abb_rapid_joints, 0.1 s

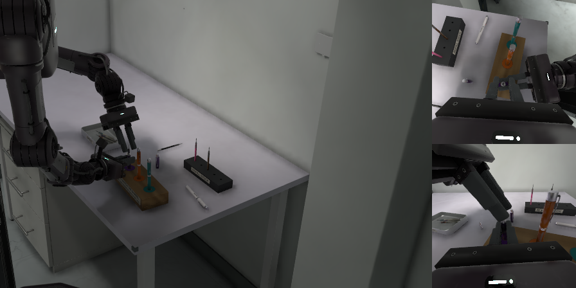R joints 1 2 -80 53 39 19 -156, 324 163 75, 72 66 -21, 68 -74 0, 9. L joints -27 28 -3 109 -53 -33 9, 323 162 120, 26 -46 -85, -87 -49 0, 22. Torso joints 900. Base. Camera 204 -1386 998, 22 85 -48, 97 -22 6
T_ROB_R: MoveAbsJ [0.7,2.2,-79.9,53.0,38.6,18.8,-155.6], vmax, fine, tool0;
T_ROB_R: g_MoveTo 9.5;
T_ROB_L: MoveAbsJ [-26.6,28.0,-3.0,108.5,-53.4,-32.7,8.8], vmax, fine, tool0;
T_ROB_L: g_MoveTo 21.7;
Set_torso [899.6];
Set_base [0.0,0.0,0.0];

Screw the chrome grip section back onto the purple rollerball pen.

T_ROB_R: MoveAbsJ [0.7,2.1,-79.8,53.0,38.6,18.9,-155.5], vmax, fine, tool0;
T_ROB_R: g_MoveTo 0.0;
T_ROB_L: MoveAbsJ [-27.3,28.8,-1.2,112.0,-56.7,-34.1,14.3], vmax, fine, tool0;
Set_base [-0.1,-0.2,0.0];
